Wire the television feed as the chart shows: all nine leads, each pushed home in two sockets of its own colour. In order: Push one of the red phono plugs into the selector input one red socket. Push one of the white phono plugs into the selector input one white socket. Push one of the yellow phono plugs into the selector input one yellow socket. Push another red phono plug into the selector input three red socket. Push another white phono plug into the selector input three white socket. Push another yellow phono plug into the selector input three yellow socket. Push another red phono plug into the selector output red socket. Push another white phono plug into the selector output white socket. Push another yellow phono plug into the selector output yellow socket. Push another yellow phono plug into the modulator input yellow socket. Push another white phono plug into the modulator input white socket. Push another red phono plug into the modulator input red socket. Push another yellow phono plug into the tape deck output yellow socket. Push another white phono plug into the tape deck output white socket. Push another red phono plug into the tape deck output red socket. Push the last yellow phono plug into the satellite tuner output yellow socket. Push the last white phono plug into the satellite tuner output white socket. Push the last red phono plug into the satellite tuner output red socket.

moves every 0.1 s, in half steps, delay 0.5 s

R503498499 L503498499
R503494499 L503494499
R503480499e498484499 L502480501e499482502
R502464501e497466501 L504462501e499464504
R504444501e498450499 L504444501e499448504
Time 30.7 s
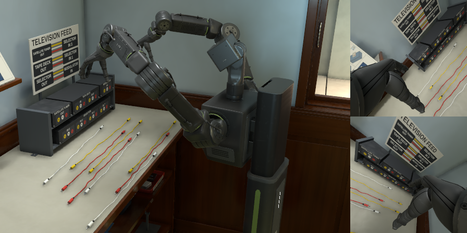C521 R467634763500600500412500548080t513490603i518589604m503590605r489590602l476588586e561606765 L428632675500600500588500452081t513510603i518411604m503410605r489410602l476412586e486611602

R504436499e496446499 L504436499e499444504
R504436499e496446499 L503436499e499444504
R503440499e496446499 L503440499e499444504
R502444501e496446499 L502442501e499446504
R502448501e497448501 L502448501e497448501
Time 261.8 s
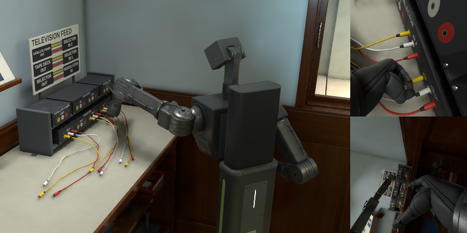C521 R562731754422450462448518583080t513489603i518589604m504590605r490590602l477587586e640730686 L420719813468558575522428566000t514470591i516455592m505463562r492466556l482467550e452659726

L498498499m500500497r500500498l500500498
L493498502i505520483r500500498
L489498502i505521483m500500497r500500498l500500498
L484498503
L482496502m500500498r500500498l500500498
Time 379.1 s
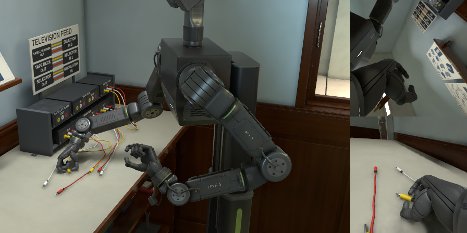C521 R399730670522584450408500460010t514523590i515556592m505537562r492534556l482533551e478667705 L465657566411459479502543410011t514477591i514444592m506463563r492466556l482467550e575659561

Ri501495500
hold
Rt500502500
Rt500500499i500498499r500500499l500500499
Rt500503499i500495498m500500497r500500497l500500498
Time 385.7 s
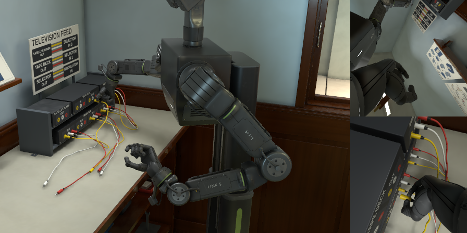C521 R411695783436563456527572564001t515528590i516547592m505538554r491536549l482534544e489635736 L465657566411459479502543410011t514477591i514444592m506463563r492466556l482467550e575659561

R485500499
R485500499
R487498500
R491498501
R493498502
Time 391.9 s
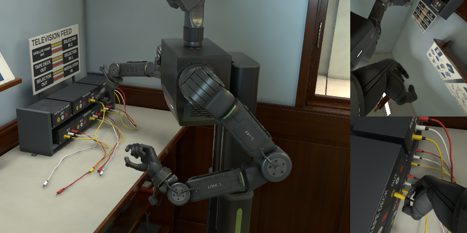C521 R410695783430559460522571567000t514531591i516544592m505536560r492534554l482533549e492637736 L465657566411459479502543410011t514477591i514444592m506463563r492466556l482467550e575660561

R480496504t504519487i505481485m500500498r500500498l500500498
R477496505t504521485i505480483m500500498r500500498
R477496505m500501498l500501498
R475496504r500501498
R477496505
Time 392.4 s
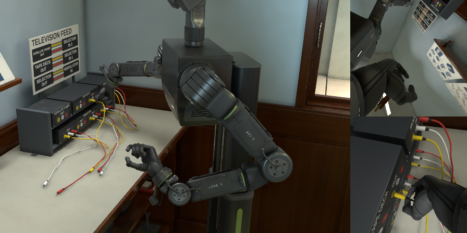C521 R409695784430559460522571567000t514531591i516545592m506537556r492533551l483533546e490636736 L466657566411459479502543410011t514477591i514444592m506463563r492466556l482467550e575660561

R483496501501500503500
R490496499t505520486i505480485r499501500l500501500
R491496497t504515491i503486490m500500502r499500501l500500501
Rt502503497i500500497m500499506r500500505l500499504
Rt501493500i499510500m500500507l501498504
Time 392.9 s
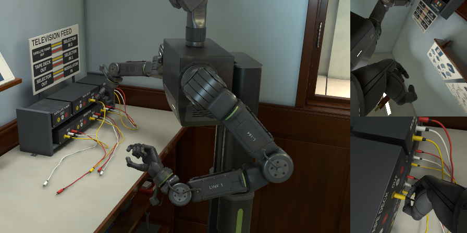C521 R409695784430559460523571566000t513531590i516545592m506537553r492533549l482534543e488636736 L467657565411459479501544410011t514477591i514444592m506463563r492466556l482467550e575660561

Rt501491500i498511500m500500504r500500503l500499505
Rt501490502i498511502m500500502r500500502
Rt500495501i499505501m500500502r500500502
Rt500499500i500501500m500500503l500500501
Rt500501500i500499500r500500502
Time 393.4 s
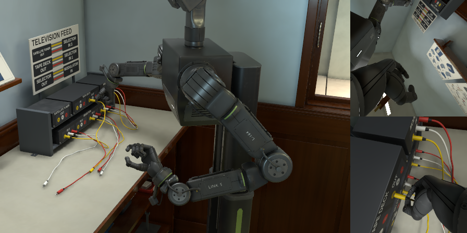C521 R409695784429559461522571567000t513531590i516545591m506537555r492534549l482534544e490637736 L466657566411459479502543410011t514477591i514444592m506463563r492466556l482467550e575660561

R503498497
hold
hold
hold
hold
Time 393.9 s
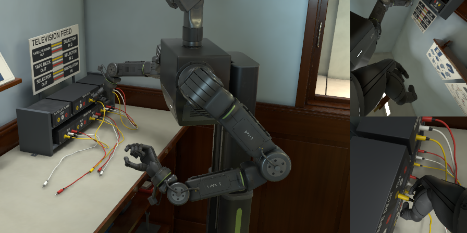C521 R407695784429559460522571567012t514522591i514557592m506537561r492534554l482533549e489636736 L465657566411459478502543410011t514477591i514444592m506463563r492466556l482467550e575660561

hold
R508496496
R512496496
hold
hold
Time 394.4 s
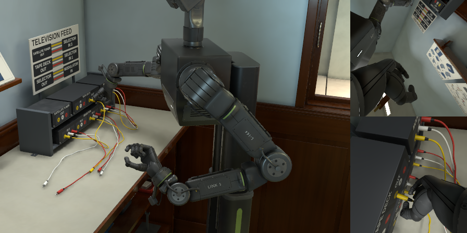C521 R408695784429559461522571567010t514523591i514556592m506537562r492534555l482533550e489636736 L465657566411459479502543410011t514477591i514444592m506463563r492466556l482467550e575660561

hold
hold
Rt500504500i500495500
hold
Ri500495500
Rt500502500i501495500
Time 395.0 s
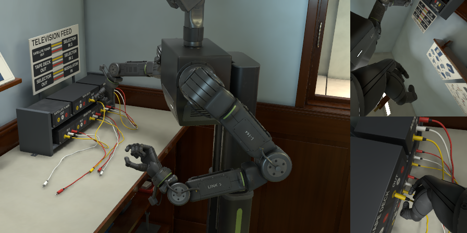C521 R409695784429559461522571567010t514523591i514556592m506537562r492534555l482533550e491636736 L465657566411459479502543410011t514477591i514444592m506463563r492466556l482467550e575660561

Rt500502500i501495500
Ri501495500
Rt500502500i500495500
Rt500503499i500495499
Rt500500499i500499499
Rt501508495i502492494m500500499r500500499
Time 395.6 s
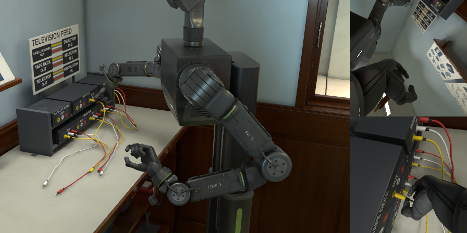C521 R409695784429559461522571567004t514527591i515550592m506537562r492534555l482533550e491636736 L465657566411459479502543410011t514477591i514444592m506463563r492466556l482467550e575660561

Rt502516490i503485489m500500497r500500497l501500498
Rt503522486i504480484
R499498497t503521487m500500497
R494498498i504480484m500500497r500500498l501500498
R492498499t504521486i505479483r500500498
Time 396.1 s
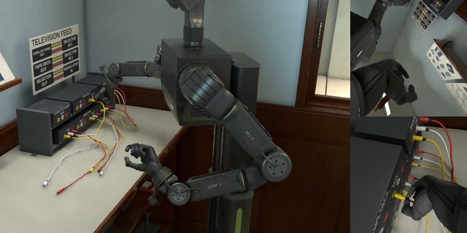C521 R409695784429559461522571567000t514528591i515546593m506537562r492534555l482533550e491636736 L465657566411459479502543410011t514477591i514444592m506463563r492466556l482467550e575660561

R489496501m500500497r500500498l500500498
R485496501r500500498l500500498
R482496504
R480494504t505521486m500500498r500500498l500501498
R478496503
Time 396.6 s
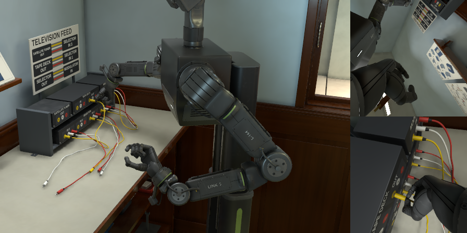C521 R409695784429559461522571567000t514530590i516546592m506537558r492534552l483533547e491636736 L465657566411459479502543410011t514477591i514444592m506463563r492466556l482467550e575660561

hold
R478496501m500501498r499501499l500501499
R485498499
R497500495
R503500491t507519488i505481484m500500501
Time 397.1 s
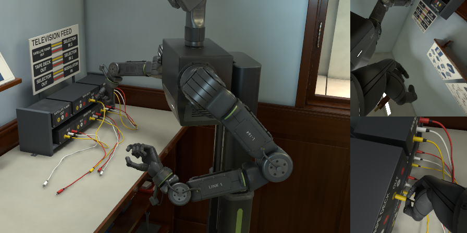C521 R409695785429559461522571566000t511530590i515546593m506537555r492534549l482533545e489636736 L466657566411459479502543410011t514477591i514444592m506463563r492466556l482467550e575660561

Rt505510495i502491492m500499504r500500502l501499502
Rt504498499i500504497m499500506r500499505l501499505
Rt503493501i499510499m500498507l500499504
R499498497t502492501i498510499m500499506
Rt501492501i498508500r500500502l500500501
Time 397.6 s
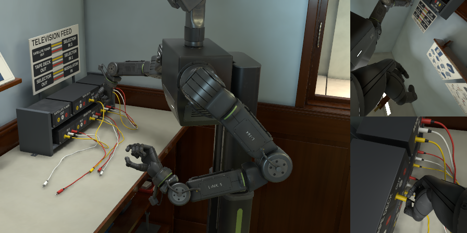C521 R407694785429559461522571567000t510530590i515546593m506538553r491535548l482534543e488636736 L466657566411459479502543410011t514477591i514444592m506463563r492466556l482467550e575660561

Rt500497500i499502500r500500502l500500501
Rt499500500
Rt500501500r500500502l500500501
Rl500500501
Rl500500501
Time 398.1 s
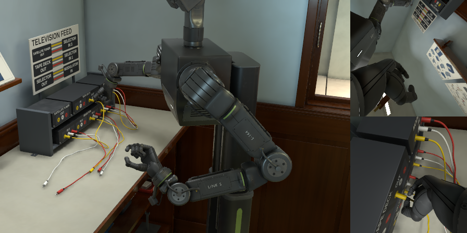C521 R407695784429559461522571567007t515525591i515554591m506536560r491534552l482533547e489636736 L465657566411459478502543410011t514477591i514444592m506463563r492466556l482467550e575660561

hold
Rl501500501
hold
R503496499
R511486504
R521472511
R537454515503496499500
R550440508504490499500
R552438477509478497500
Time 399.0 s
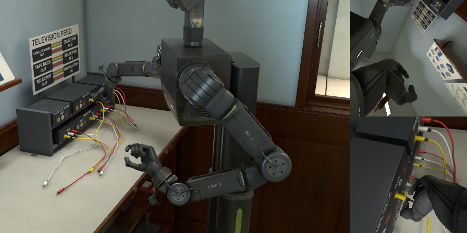C521 R408695784429559461522571567010t515523590i514556591m506536562r492534555l482533550e489636736 L465657566411459479502543410011t514477591i514444592m506463563r492466556l482467550e575660561

R546444446514468496500e583488505
R524464411518460498500e574494500
R502484389520456498500
R483502376519454500500
R474512371519454500500
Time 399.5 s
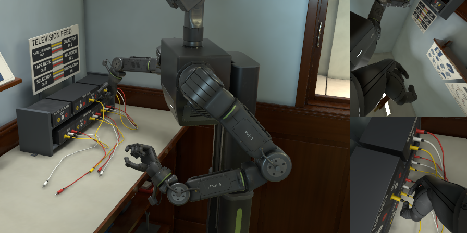C521 R414687786431560459520570568010t515523590i514556591m506536562r492534556l482533550e495634738 L465657566411459479502543410011t514477591i514444592m506463563r492466556l482467550e575660561

R470518370519454500500
R468518371518454502500e500500500
R466520370518452504500e491498503
R464522370517452506500e482496504
R464524370517452506500e473498504
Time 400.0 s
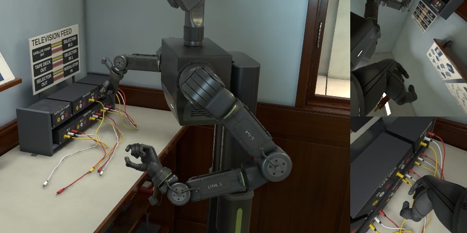C521 R417683767444567451501560580010t515523590i514556591m506536562r492534556l482533550e509633737 L466657566411459479502543410011t514477591i514444592m506463563r492466556l482467550e575659561

R463524371518454508500e467496504
R461524371518454510500
R463526371518454510500
R461526371515454511500
R463526373514454513500
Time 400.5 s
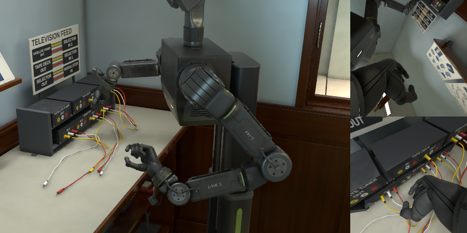C521 R410687741461574445473548583010t515523590i514556591m506536562r492534556l482533550e509633737 L465657566411459479502543410011t514477591i514444592m506463563r492466556l482467550e575660561

R463526373514454513500
R463528373514454515500
R462530375512454515500
R462532375511454516500
R462532375511454518500
